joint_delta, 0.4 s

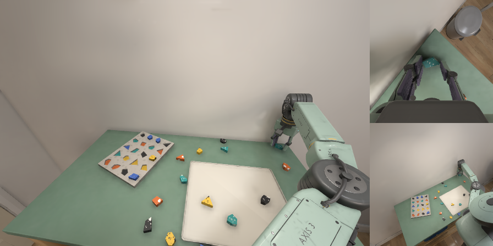R joints 58 99 -87 47 -91 91 -140, 814 -409 30, 10 -12 -99, -77 -64 0, 41. Torso joints 581. Base. Camera 245 10 492, 84 10 -54, 11 -99 0

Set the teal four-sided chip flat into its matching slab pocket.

R499530511517513531544494 B500500500
